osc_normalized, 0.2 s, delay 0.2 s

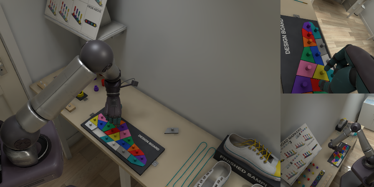R 424 109 83, 0 0 -100, -37 -93 0, 11, tips 15 28 124, 15 65 126, 7 44 72, -10 40 64, -22 40 56. Camera 208 -582 955, 31 65 -69, 90 -43 1

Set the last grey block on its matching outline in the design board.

[0.333, -0.143, 0.002, 0.012, -0.002, 0.314, 0.77, 0.000, 0.000, 0.000, 0.000, 0.000, 0.000, 0.000, 0.000, 0.000, 0.000, 0.000, 0.000, 0.000, 0.000, 0.000]
